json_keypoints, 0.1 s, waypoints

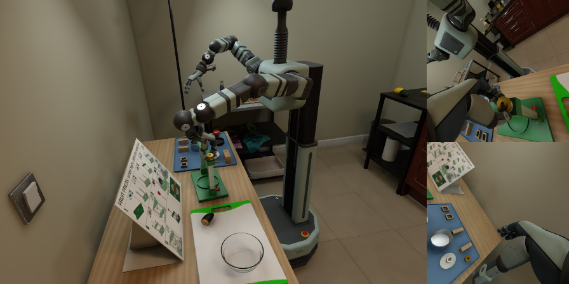R 464 -234 1157, 6 10 -99, 98 17 8, 81, tips 13 -10 103, 18 89 104, 3 90 105, -11 90 102. L 531 342 1050, 1 0 -100, 82 57 0, 22, tips 12 -20 104, 21 -57 106, 5 -54 105, -8 -35 48. Base. Camera 695 1168 1529, -20 -87 -45, -96 25 -7
{"right": {"points": [457.2, -246.0, 1276.4, 414.9, -242.0, 1153.5, 513.8, -225.2, 1161.1], "thumb": [12.5, -10.4, 103.3], "index": [17.7, 89.0, 104.3], "middle": [3.3, 89.6, 105.3], "ring": [-10.5, 89.9, 102.2]}, "left": {"points": [529.9, 342.6, 1169.6, 547.9, 354.4, 1049.7, 513.2, 330.3, 1049.6], "thumb": [11.9, -20.5, 104.5], "index": [20.5, -56.7, 106.1], "middle": [4.9, -54.0, 104.8], "ring": [-8.1, -34.9, 47.5]}, "base": [0.0, 0.0, 0.000]}

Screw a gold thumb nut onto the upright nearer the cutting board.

{"right": {"points": [457.4, -245.6, 1276.6, 415.1, -241.7, 1153.6, 514.0, -224.8, 1161.3]}, "left": {"points": [529.6, 342.3, 1169.7, 543.8, 342.2, 1049.7, 516.5, 343.7, 1049.6], "thumb": [14.0, -33.0, 101.5], "index": [18.9, -47.3, 103.6], "middle": [4.9, -50.6, 103.7], "ring": [-8.6, -35.7, 46.7]}, "base": [-0.2, -0.1, 0.000]}
